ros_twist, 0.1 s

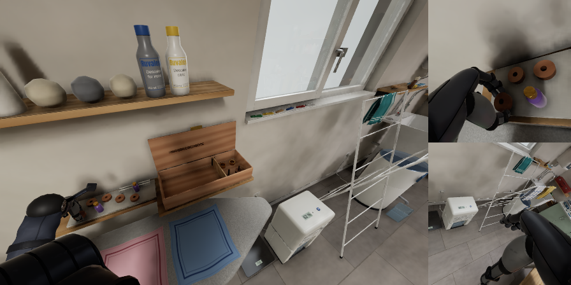R 334 -511 1442, 0 0 -100, 100 0 0, 96, tips 15 -12 123, 21 106 124, 4 106 125, -13 107 122, -28 104 102. L 174 671 1009, 1 4 -100, -24 -97 -4, 31, tips 15 -24 124, 24 -71 125, 6 -70 125, -9 -40 59, -21 -40 53. Base. Head 26 34. Camera 130 39 1581, 74 36 -56, 44 -90 0

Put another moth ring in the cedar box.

right_twist: {linear: {x: 0.000, y: 0.000, z: 0.000}, angular: {x: 0.00, y: 0.00, z: 0.00}}
right_gripper: {position: 0.096}
right_thumb: {thumb_x: 0.000, thumb_y: 0.000, thumb_z: 0.000}
right_index: {index_x: 0.000, index_y: 0.000, index_z: 0.000}
right_middle: {middle_x: 0.000, middle_y: 0.000, middle_z: 0.000}
right_ring: {ring_x: 0.000, ring_y: 0.000, ring_z: 0.000}
right_little: {little_x: 0.000, little_y: 0.000, little_z: 0.000}
left_twist: {linear: {x: 0.003, y: -0.004, z: 0.078}, angular: {x: 0.00, y: 0.00, z: 0.00}}
left_gripper: {position: 0.016}
left_thumb: {thumb_x: 0.000, thumb_y: 0.000, thumb_z: 0.000}
left_index: {index_x: 0.000, index_y: 0.000, index_z: 0.000}
left_middle: {middle_x: 0.000, middle_y: 0.000, middle_z: 0.000}
left_ring: {ring_x: 0.000, ring_y: 0.000, ring_z: 0.000}
left_little: {little_x: 0.000, little_y: 0.000, little_z: 0.000}
cmd_vel: {linear: {x: 0.000, y: 0.000}, angular: {z: 0.00}}
head: {pan: 0.00, tilt: 0.00}
